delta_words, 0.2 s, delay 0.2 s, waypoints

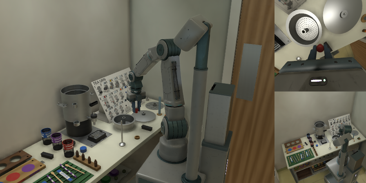R -11 719 1465, 0 100 0, 88 0 47, 24. Base. Camera 842, 0 38 93, 100 1 0

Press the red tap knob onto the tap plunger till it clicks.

R left 90 up 40 near 50 ccw 6 close 24 B500500500
